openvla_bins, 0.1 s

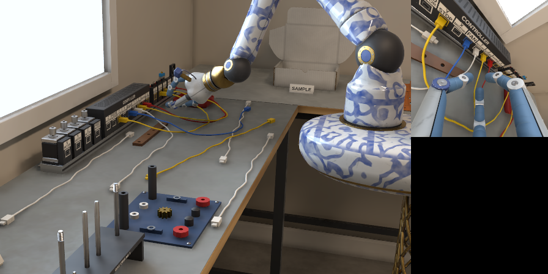R -94 -108 1770, -71 29 64, 40 -58 71, 26, tips 0 -21 147, 18 10 147, -18 11 147. Base. Camera 527, 2 -95 -31

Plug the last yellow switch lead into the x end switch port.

139 127 129 129 142 132 47 128 128 128 128 128 128 128 128 128 128 128 128
